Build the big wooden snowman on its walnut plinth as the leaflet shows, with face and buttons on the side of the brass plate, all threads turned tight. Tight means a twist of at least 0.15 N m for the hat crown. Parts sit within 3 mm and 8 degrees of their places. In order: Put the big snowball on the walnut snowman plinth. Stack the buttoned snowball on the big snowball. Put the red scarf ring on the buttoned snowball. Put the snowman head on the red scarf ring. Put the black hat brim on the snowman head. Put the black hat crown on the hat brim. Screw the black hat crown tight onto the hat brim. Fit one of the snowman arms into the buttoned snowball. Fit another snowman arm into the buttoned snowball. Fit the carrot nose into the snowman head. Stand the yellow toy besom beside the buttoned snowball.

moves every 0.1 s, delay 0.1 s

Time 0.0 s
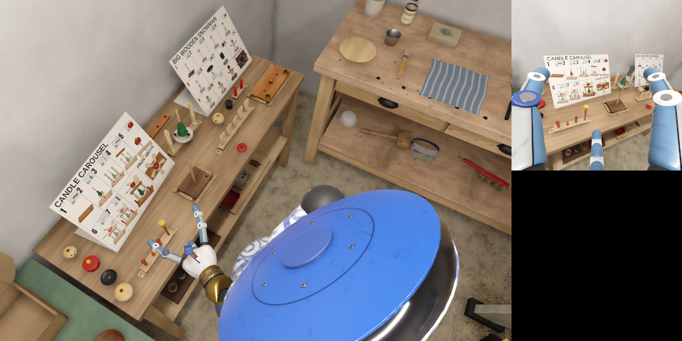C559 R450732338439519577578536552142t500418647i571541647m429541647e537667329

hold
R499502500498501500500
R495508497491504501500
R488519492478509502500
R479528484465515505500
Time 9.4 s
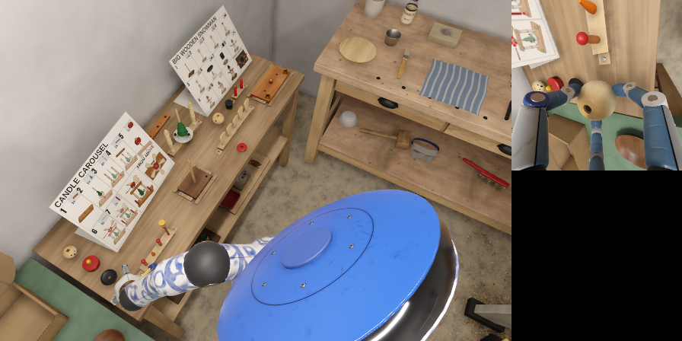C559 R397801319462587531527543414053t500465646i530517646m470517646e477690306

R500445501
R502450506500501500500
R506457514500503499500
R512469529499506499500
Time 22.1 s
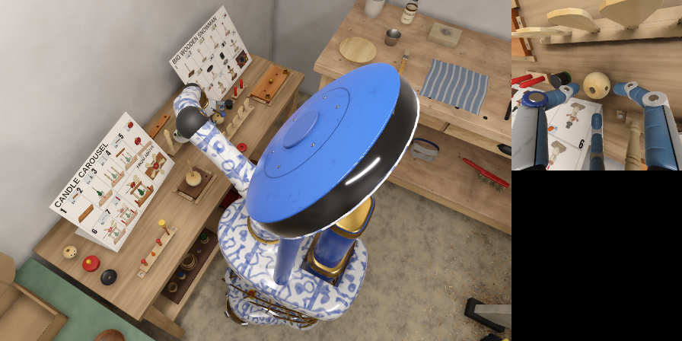C559 R453806503521591535417535457059t500463647i532518647m468519646e455706413

hold
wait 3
R501501500
R502504501
R505510503
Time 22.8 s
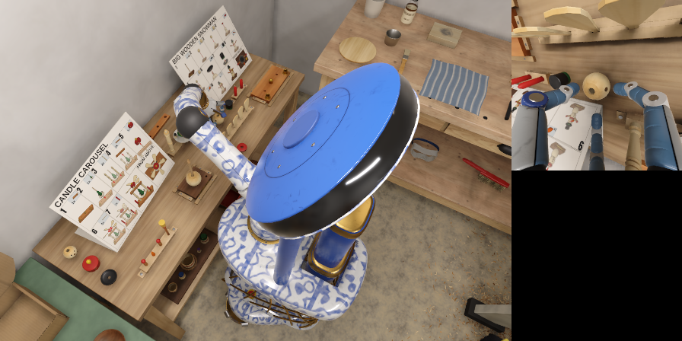C559 R453807503520591535417535456059t500463647i532518647m468519646e455707414

R506515505
R506516506
R504513505
R502508503
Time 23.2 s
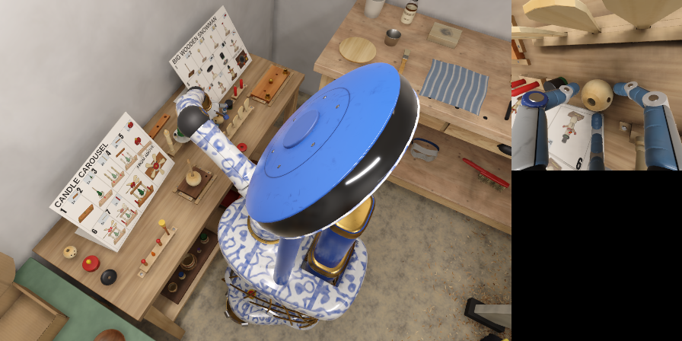C559 R456813505521591535417535457059t500463647i532518647m468519646e455710417

R501504502
hold
hold
Rt500503500i498499500m502499500
Rt500508500i493496500m507496500
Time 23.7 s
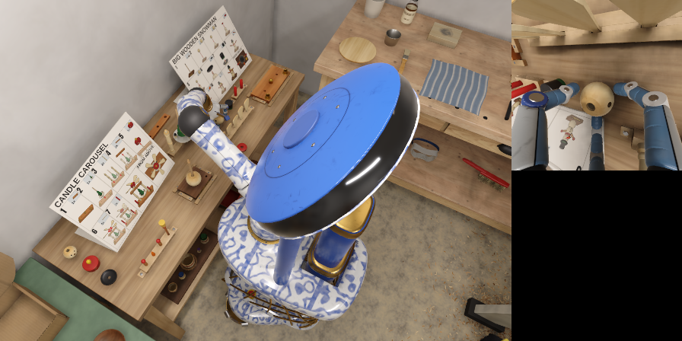C559 R456815506520591535417535456058t500463647i532518647m468519646e455711418

Rt500511500i491495500m510494500
Rt500503499i496498499m503498499
Rt500505498i491495497m508495497
Rt500510496i485491494m514492494
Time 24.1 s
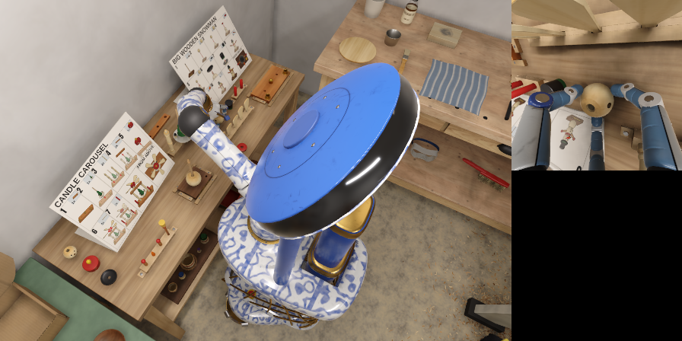C559 R456815506520591535417535456048t500468647i528516647m472516647e455711418

Rt500512496i484491493m515491494
hold
Rm514492495
Ri486492494
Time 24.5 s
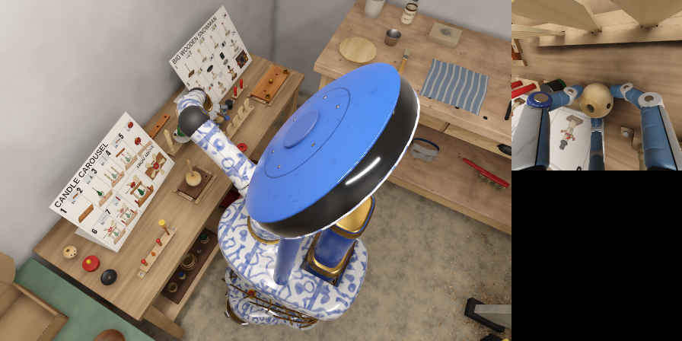C559 R456815506520591535417535456046t500469646i526515646m473515646e455711418

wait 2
R500498500
R500497500
R500492499
R500486499500502501500
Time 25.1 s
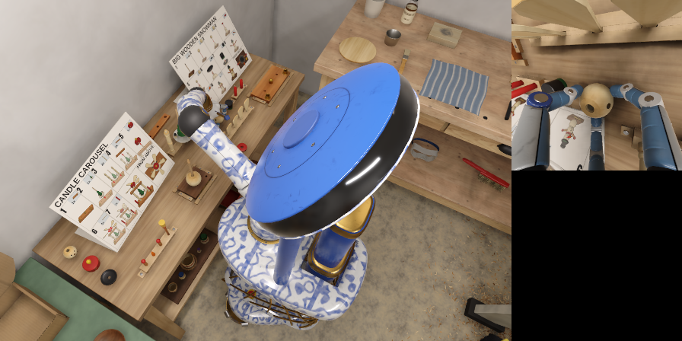C559 R456814506520591535417535456046t500469646i526515646m473515646e455711418

R500479496499507504500
R499474493498513508500
R498470490497520511500
R498468487496526513500i486491494m515493494e509483493
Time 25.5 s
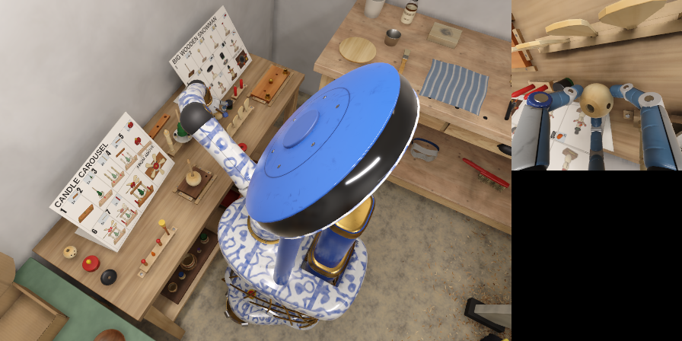C559 R455803503516594530407525472046t500469646i526515646m473515646e459703415

R497467486494529514500e509484493
R497467485493530514500e510486495
R497467486493530512500
R497467486492530511500
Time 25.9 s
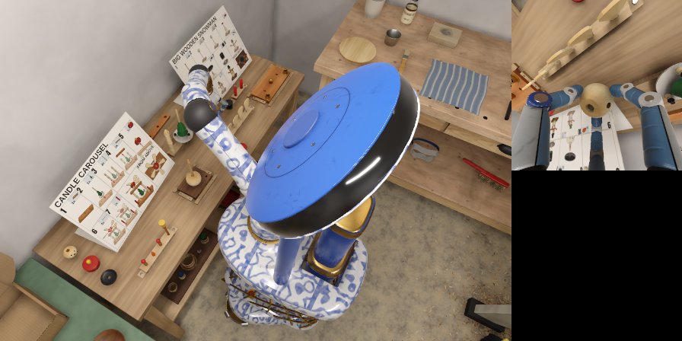C559 R454789497507598516401505514046t500469646i527515646m473515645e463697412

R498467486491531510500
R498467486490531509500
R497467485490531508500
R497469484489531507500
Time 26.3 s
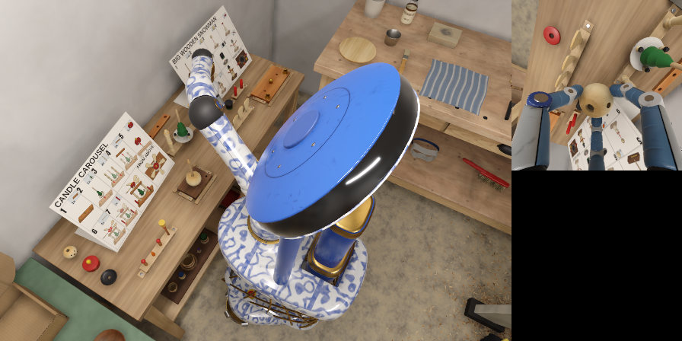C559 R453776491499600503415497552046t500469646i527514646m473515645e466693411

R496475481489532505500
R495482477490532504500t500512496m513492495e500494491
R493490470490532502500
R493496466491531500500
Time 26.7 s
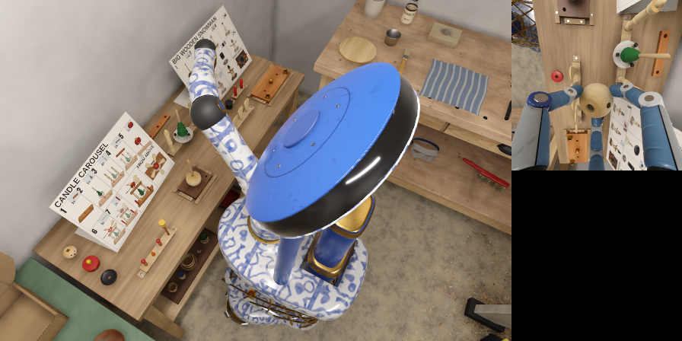C559 R450766479490599490454504589046t500469646i527515646m473515645e468689406

R493499465491531499500
R492500464490532499500
R492500464490531498500
R492500464490531497500e498494477
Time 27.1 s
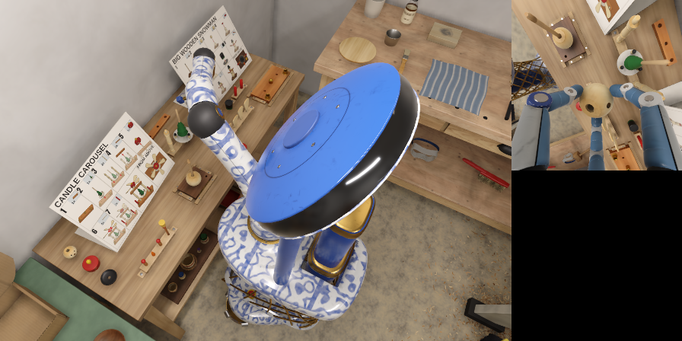C559 R447766465486598484494515599046t500469646i527515646m473515645e468685399

R493499464489531497500e499494477
R492499464489531497500e501494478
R493500464489530496500e502494478
R492500464488530495500e502495478
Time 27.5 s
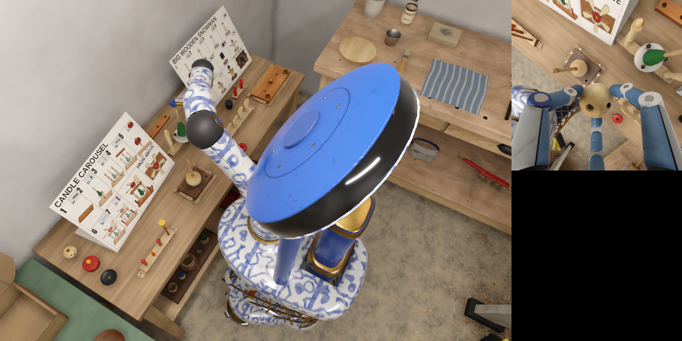C559 R444766450481595477539529587046t500469646i527515646m473515645e468682389

R492500464488531494500e502495478
R492500464488530494500e503495477
R493500466489528494500e503496478
R494500470490525494500e503498480
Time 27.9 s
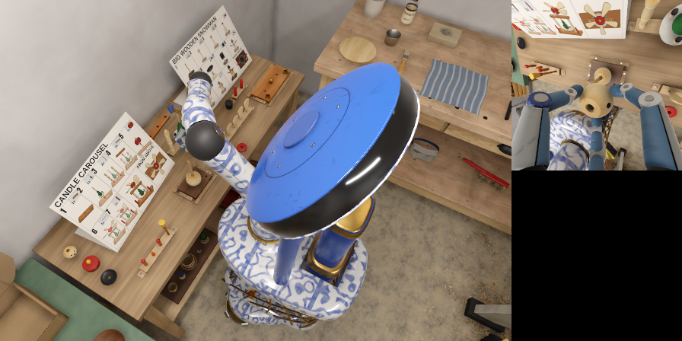C559 R441766434477593471575536555045t500469646i527515646m473515645e470680378

R496499480493517496500
R498499490496508498500
R499500496497503499500
R499500497498502499500
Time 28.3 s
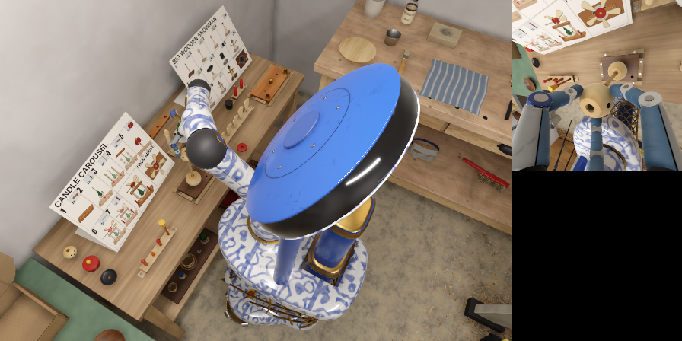C559 R440766426475592468587535534045t500469646i527515646m473515645e471679372

hold
hold
hold
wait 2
R500500500500501500500
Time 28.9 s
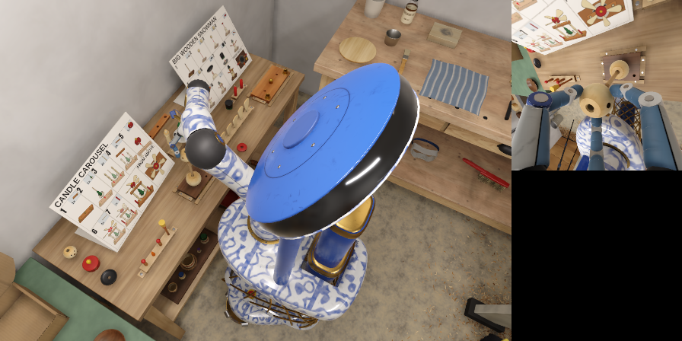C559 R439766425476591467588535533045t500469646i527515646m473515645e471679372

R500502501500502500500
R500504501501503501500
R500506501501504501500
R500508501500503501500
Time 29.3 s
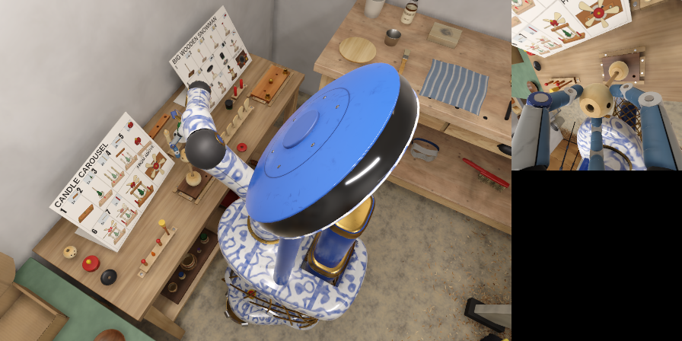C559 R439767426474591469589536530045t500469646i527515646m473515645e471679372

R500511500
R500514500
R500518500
R500524500
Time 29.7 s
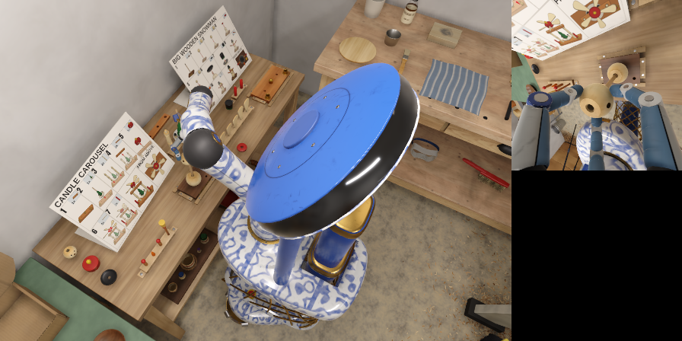C559 R439774426473591469589536528045t500469646i527515646m473515645e468681373

R500528500
R500529500e483512507
R500529501e482514507
R500529501e484513508
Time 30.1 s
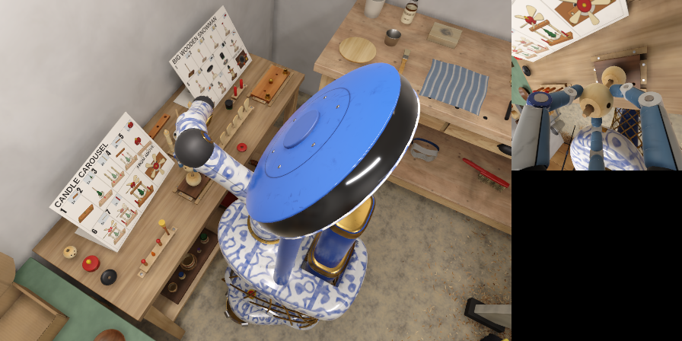C559 R439785426473591469589536528045t500469646i527515646m473515645e463684376

R500527500e486512508
R500522500
R500516500
R500508500
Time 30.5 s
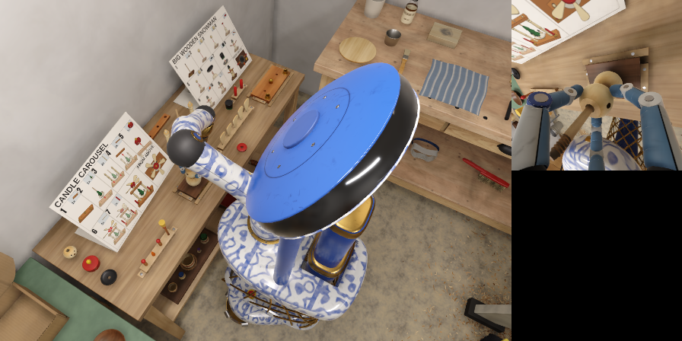C559 R439796426473591469589536528045t500469646i526515646m473515645e456690380

R500503500
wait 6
Ri486491494m512492495
hold
hold
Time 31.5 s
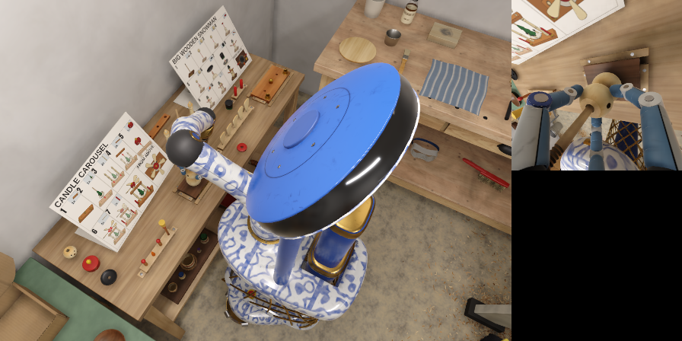C559 R439798426473591469589536528046t500469646i527515646m473515645e455691380

R499500501t500506498i493495498m507496498
Rt500500501i500500501m501500500
R500501500t500499500i501500500m500501500
Rt500498500i501500500m499501500
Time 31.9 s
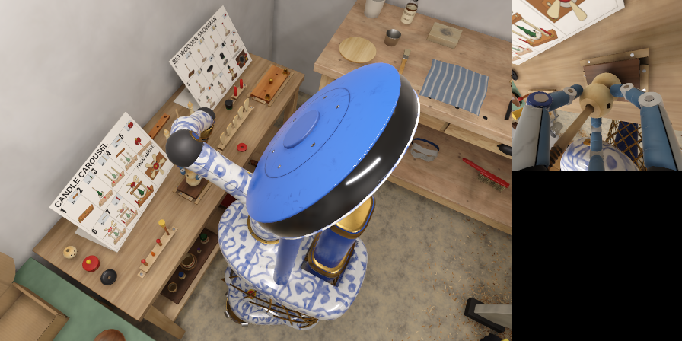C559 R439798426473591469589536528049t500468647i528515647m471516646e455691381

R500500500t500498499i502501499
Rt500497500i502501500m498501500
Rt500497500i503502500m497502500
R500498500
R500496500t500498500i503502500m499501500
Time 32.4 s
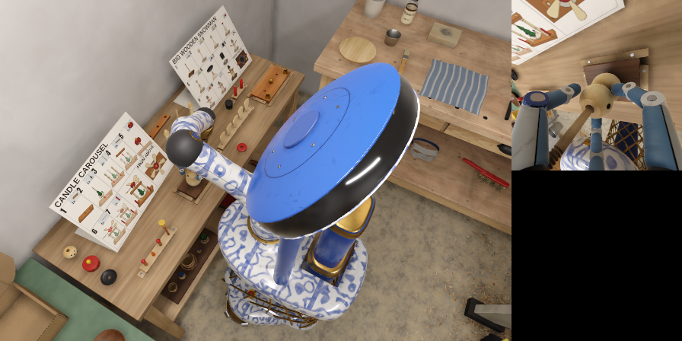C559 R439798426473591469589536528056t500464646i530517646m468518646e455691381

R500488500
R500479500t500499500m499501500
R501472500i501501500
R500470500e514488489
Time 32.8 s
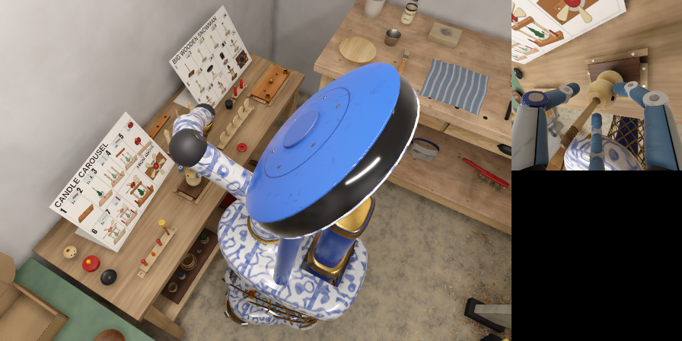C559 R439791426473591469589536528059t500463646i532518646m468519646e458688379

R500478500
R500488500
R500495500
hold
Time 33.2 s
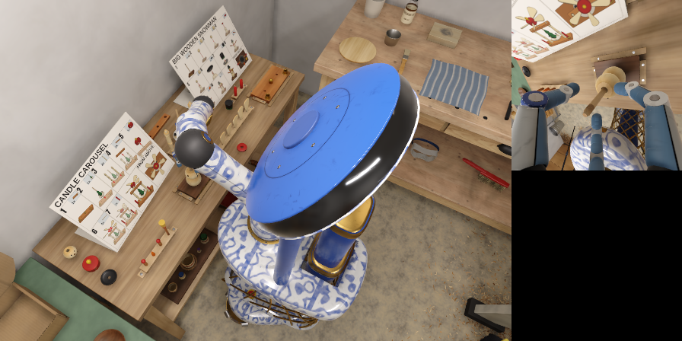C559 R439783426473591469589536528060t500463646i533519646m467519646e463684376

R500500500500500500500
R500500500
Rt500499500
Rt500494502i505503502m495503502
Rt500483504i516510504m484509504
Rt500470503i527516503m471517503
Rt500464498i527516499m470517499
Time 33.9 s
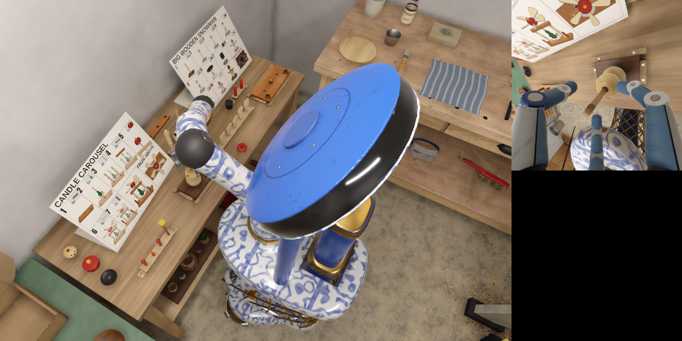C559 R439783426473591469589536528084t500450650i543525650m457525650e463684375

Rt500476497i523513496m478513496
Rt500487497
Rt500494498
Rt500496499i502501499
